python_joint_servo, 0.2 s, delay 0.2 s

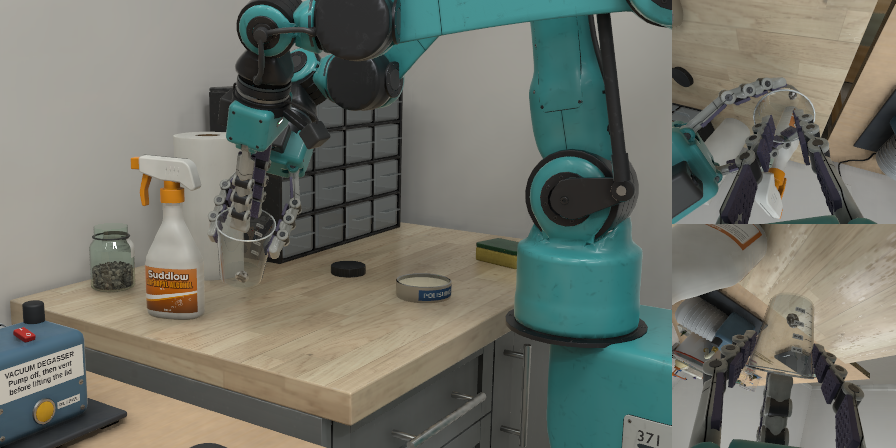R joints 87 10 132 38 92 -113, 210 -566 129, 61 8 -79, -39 90 -21, 71. L joints -69 47 98 20 75 -6, 224 -550 168, -22 -36 -91, 91 26 -32, 27. Torso joints 166. Camera 1080 199 377, -80 -57 -20, -58 81 0
right.servo_j([1.515, 0.173, 2.305, 0.663, 1.610, -1.979])
right.gripper.move(0.071)
left.servo_j([-1.196, 0.813, 1.703, 0.354, 1.314, -0.098])
left.gripper.move(0.027)
torso.move(0.166)

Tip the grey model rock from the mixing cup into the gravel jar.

right.servo_j([1.595, 0.161, 2.289, 0.658, 1.641, -1.990])
right.gripper.move(0.067)
left.servo_j([-1.099, 0.690, 1.597, 0.376, 1.348, -0.191])
